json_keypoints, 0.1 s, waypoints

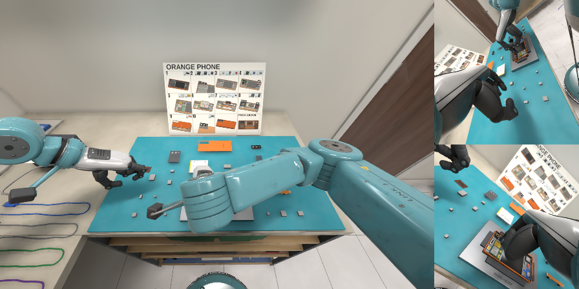R 365 47 61, 0 9 -100, 100 0 0, 0, tips 25 47 82, 17 53 126, 6 44 76. L 382 246 95, 0 0 -100, -43 90 0, 13, tips 18 -27 106, 17 -67 108, 7 -43 74. Base. Head 0 46. Camera 167 0 467, 70 0 -72, 0 -100 0
{"right": {"points": [365.6, 36.4, 180.8, 355.2, 46.8, 61.2, 375.2, 46.7, 61.2], "thumb": [24.8, 47.3, 81.6], "index": [16.7, 52.8, 126.0], "middle": [6.1, 44.1, 75.6]}, "left": {"points": [381.7, 246.5, 215.1, 374.5, 261.2, 95.1, 388.5, 231.6, 95.1], "thumb": [17.7, -27.3, 106.1], "index": [17.3, -66.8, 107.9], "middle": [6.5, -43.3, 73.9]}, "base": [0.0, 0.0, 0.000], "head": [0.000, 0.800]}

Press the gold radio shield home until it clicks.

{"right": {"thumb": [21.9, 45.0, 80.7], "index": [16.7, 48.8, 125.0], "middle": [5.9, 44.2, 75.0]}, "left": {"points": [382.4, 245.7, 215.2, 374.8, 260.3, 95.2, 388.5, 230.6, 95.1], "thumb": [17.6, -27.2, 106.1], "index": [17.3, -67.4, 107.1], "middle": [6.5, -43.3, 74.0]}, "base": [0.3, 0.4, 0.000]}
